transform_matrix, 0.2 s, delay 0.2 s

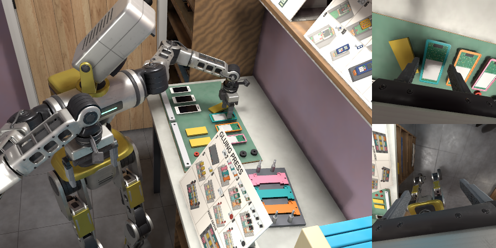R 307 -149 419, 0 0 -100, 0 -100 0, 110. L 23 650 56, 0 0 -100, 91 -42 -1, 64. Base. Camera 978 -427 1211, -57 49 -66, 62 78 5
right matrix: 1.000 0.000 0.000 0.307 0.000 -1.000 0.000 -0.149 0.000 0.000 -1.000 0.419; gripper: 0.110
left matrix: 0.415 0.910 -0.004 0.023 0.910 -0.415 0.003 0.650 0.001 -0.005 -1.000 0.056; gripper: 0.064
base: 0.000 0.000 0.000

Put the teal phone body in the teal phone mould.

right matrix: 1.000 0.000 0.000 0.307 0.000 -1.000 0.000 -0.150 0.000 0.000 -1.000 0.419
left matrix: 0.415 0.910 0.003 0.022 0.910 -0.415 -0.002 0.644 0.000 0.003 -1.000 0.042
